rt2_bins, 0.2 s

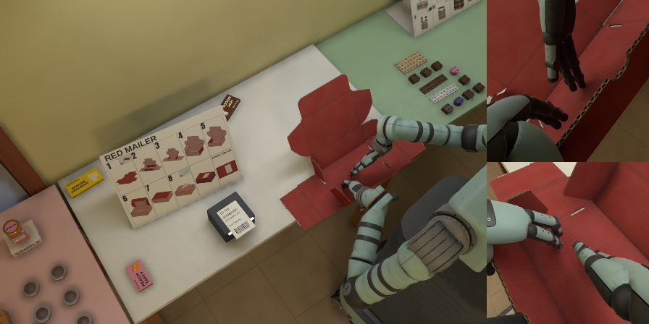R 335 5 836, -69 22 -69, 72 34 -61, 24, tips 46 88 62, 22 120 82, 4 129 85. L 338 96 808, 0 0 -100, -97 25 0, 81, tips 13 11 103, 18 -89 104, 4 -90 105. Base. Camera 6 855 2404, 38 -31 -87, -66 -76 -1

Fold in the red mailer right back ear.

0 128 128 128 128 128 128 188 128 128 128 128 128 128 128 128 128 136 127 123 128 128 128 0 128 128 128 128 128 128 128 128 128 128 128 128
